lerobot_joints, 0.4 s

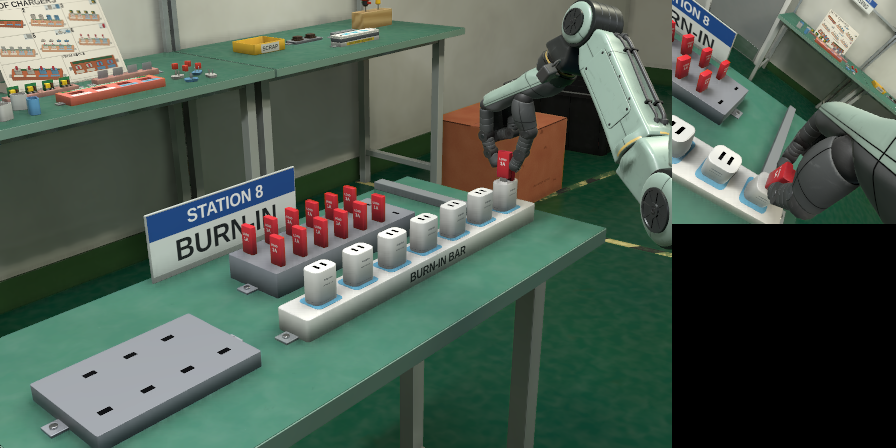R joints 54 5 124 20 -95 -25, 418 -317 122, 2 1 -100, 93 -36 1, 8, tips 19 37 148, 21 74 150, 9 54 76, -13 51 67. Torso joints 677. Camera 119 976 540, 40 -84 -38, -91 -42 -3
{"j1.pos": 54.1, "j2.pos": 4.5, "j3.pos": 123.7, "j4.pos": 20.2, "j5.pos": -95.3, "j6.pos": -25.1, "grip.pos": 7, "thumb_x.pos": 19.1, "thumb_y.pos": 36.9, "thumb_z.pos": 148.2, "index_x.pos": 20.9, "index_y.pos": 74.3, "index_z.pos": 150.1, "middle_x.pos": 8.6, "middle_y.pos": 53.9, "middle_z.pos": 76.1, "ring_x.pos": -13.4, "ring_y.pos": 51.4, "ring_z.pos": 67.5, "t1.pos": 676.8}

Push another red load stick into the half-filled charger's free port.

{"j1.pos": 54.0, "j2.pos": 4.2, "j3.pos": 123.4, "j4.pos": 20.1, "j5.pos": -94.6, "j6.pos": -25.3, "grip.pos": 0, "thumb_x.pos": 20.4, "thumb_y.pos": 51.1, "thumb_z.pos": 143.9, "index_x.pos": 22.9, "index_y.pos": 60.3, "index_z.pos": 145.0, "middle_x.pos": 8.6, "middle_y.pos": 53.4, "middle_z.pos": 76.3, "ring_x.pos": -13.4, "ring_y.pos": 51.5, "ring_z.pos": 67.4, "t1.pos": 676.7}
